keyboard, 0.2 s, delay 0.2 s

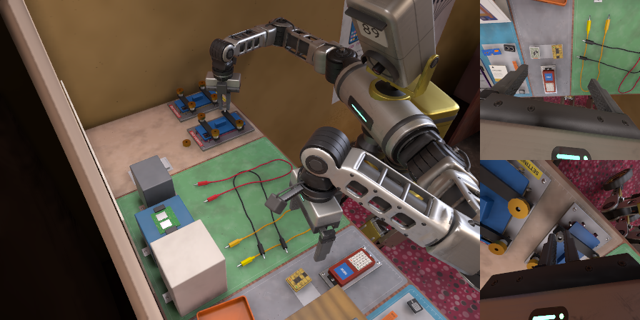R -59 735 988, 0 100 -1, 99 0 -11, 14. L 127 577 379, 0 100 0, -28 0 96, 110. Base. Camera 794, 0 71 70, 100 1 0

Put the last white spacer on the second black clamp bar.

R> f2 x14
